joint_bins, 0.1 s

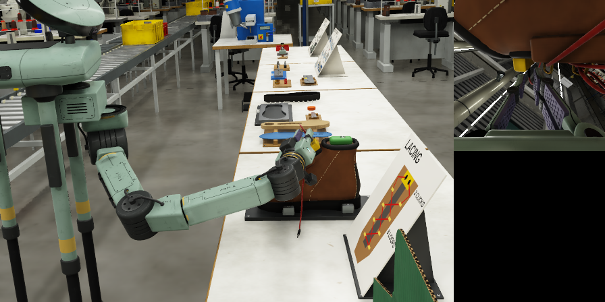R joints 78 73 -71 80 -15 68 69, 780 -168 218, 40 90 18, -73 43 -53, 16. Torso joints 618. Base. Camera 463 -1659 647, 7 95 -29, 100 -8 -5

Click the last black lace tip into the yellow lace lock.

132 129 127 129 127 129 130 34 128 128 128 128
